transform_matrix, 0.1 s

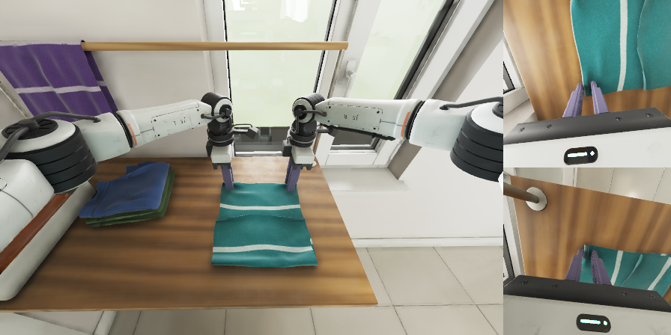R 578 -125 14, -1 4 -100, -100 -2 1, 20. L 582 72 14, -1 -4 -100, -100 -2 1, 20. Base. Head 0 42. Camera 153 0 469, 74 0 -67, 0 -100 0
right matrix: 0.015 -1.000 -0.013 0.578 -0.999 -0.016 0.043 -0.125 -0.043 0.012 -0.999 0.014; gripper: 0.020
left matrix: 0.016 -1.000 -0.010 0.582 -0.999 -0.015 -0.043 0.072 0.043 0.011 -0.999 0.014; gripper: 0.020
base: 0.000 0.000 0.000
head: 0.000 0.734

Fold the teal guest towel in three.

right matrix: 0.016 -1.000 -0.005 0.576 -0.999 -0.016 0.042 -0.126 -0.042 0.004 -0.999 0.011; gripper: 0.017
left matrix: 0.016 -1.000 -0.010 0.582 -0.999 -0.016 -0.045 0.072 0.045 0.011 -0.999 0.013; gripper: 0.017
head: -0.002 0.733
